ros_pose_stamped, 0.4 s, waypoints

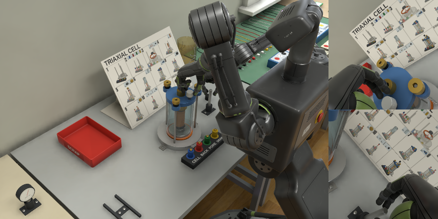R 387 -132 103, 0 0 -100, 94 34 0, 21, tips 15 29 124, 24 65 126, 7 65 125, -10 40 66, -22 39 59. L 339 77 241, 0 3 -100, -99 -16 0, 27, tips 14 -26 124, 24 -68 125, 6 -67 125, -10 -40 66, -22 -39 59. Base. Camera -287 909 965, 53 -59 -62, -74 -67 1
right_pose: {position: {x: 0.3872, y: -0.1316, z: 0.1032}, orientation: {x: -0.576, y: -0.817, z: 0.000, w: 0.000}}
right_gripper: {position: 0.0205}
right_thumb: {thumb_x: 0.0147, thumb_y: 0.0292, thumb_z: 0.1243}
right_index: {index_x: 0.0236, index_y: 0.0646, index_z: 0.1256}
right_middle: {middle_x: 0.0065, middle_y: 0.0648, middle_z: 0.1254}
right_ring: {ring_x: -0.0097, ring_y: 0.0403, ring_z: 0.0663}
right_little: {little_x: -0.0215, little_y: 0.0393, little_z: 0.0594}
left_pose: {position: {x: 0.3389, y: 0.0772, z: 0.2408}, orientation: {x: -0.761, y: 0.649, z: 0.012, w: 0.011}}
left_gripper: {position: 0.0269}
left_thumb: {thumb_x: 0.0145, thumb_y: -0.0257, thumb_z: 0.1243}
left_index: {index_x: 0.0243, index_y: -0.0677, index_z: 0.1252}
left_middle: {middle_x: 0.0061, middle_y: -0.0674, middle_z: 0.1254}
left_ring: {ring_x: -0.0097, ring_y: -0.0401, ring_z: 0.0656}
left_little: {little_x: -0.0217, little_y: -0.0394, little_z: 0.0594}
base: {forward: 0.0000, left: 0.0000, turn_left: 0.000}

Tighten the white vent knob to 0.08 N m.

right_pose: {position: {x: 0.3876, y: -0.1324, z: 0.1029}, orientation: {x: -0.576, y: -0.817, z: 0.000, w: 0.001}}
right_gripper: {position: 0.0199}
right_thumb: {thumb_x: 0.0150, thumb_y: 0.0290, thumb_z: 0.1240}
right_index: {index_x: 0.0236, index_y: 0.0649, index_z: 0.1253}
right_middle: {middle_x: 0.0065, middle_y: 0.0651, middle_z: 0.1252}
right_ring: {ring_x: -0.0098, ring_y: 0.0404, ring_z: 0.0665}
right_little: {little_x: -0.0212, little_y: 0.0395, little_z: 0.0601}
left_pose: {position: {x: 0.3404, y: 0.0746, z: 0.2414}, orientation: {x: -0.960, y: 0.281, z: 0.008, w: 0.010}}
left_gripper: {position: 0.0272}
left_thumb: {thumb_x: 0.0146, thumb_y: -0.0261, thumb_z: 0.1243}
left_index: {index_x: 0.0243, index_y: -0.0678, index_z: 0.1252}
left_middle: {middle_x: 0.0066, middle_y: -0.0678, middle_z: 0.1254}
left_ring: {ring_x: -0.0097, ring_y: -0.0401, ring_z: 0.0657}
left_little: {little_x: -0.0216, little_y: -0.0394, little_z: 0.0595}
